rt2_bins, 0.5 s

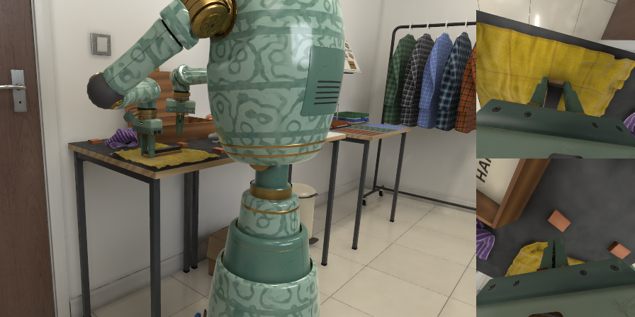R 507 -66 871, 6 0 -100, -63 -77 -4, 2. L 427 138 819, 0 -1 -100, 100 0 0, 31. Base. Camera -625 868 1094, 64 -73 -22, -75 -67 4

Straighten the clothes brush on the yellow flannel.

0 128 128 128 128 128 128 241 128 128 126 128 128 128 196 128 128 128
